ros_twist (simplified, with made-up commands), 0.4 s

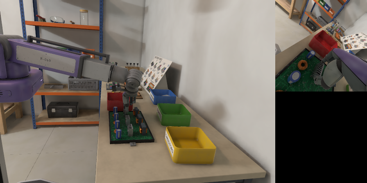R 585 -87 43, 0 0 -100, 11 99 0, 18, tips 15 21 122, 15 73 123, 7 34 82, -9 30 74, -17 31 65. Base. Camera 372 -958 417, 28 92 -28, 96 -28 6

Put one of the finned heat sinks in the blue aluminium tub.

twist: {linear: {x: 0.000, y: 0.002, z: 0.033}, angular: {x: 0.00, y: 0.00, z: -0.01}}
gripper: {position: 0.002}
thumb: {thumb_x: 0.000, thumb_y: 0.003, thumb_z: -0.001}
index: {index_x: 0.000, index_y: -0.003, index_z: -0.001}
middle: {middle_x: 0.000, middle_y: -0.003, middle_z: -0.012}
ring: {ring_x: 0.001, ring_y: -0.003, ring_z: -0.011}
little: {little_x: -0.002, little_y: -0.002, little_z: -0.014}
cmd_vel: {linear: {x: 0.000, y: 0.000}, angular: {z: 0.000}}
